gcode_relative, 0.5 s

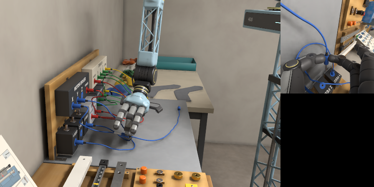R 736 172 55, 35 66 -66, 17 65 74, 6, tips 0 -17 158, 30 88 179, 0 12 160, -30 89 179. Base. Camera 880 1143 529, -18 -94 -30, -98 18 4

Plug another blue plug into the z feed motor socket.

G91 G1 X53.8 Y-18.6 Z-4.5 A-0.1 B-0.2 C-0.6 S0.0
M100 (index) 0.0 3.3 -1.2
M100 (ring) 0.0 3.0 -0.8
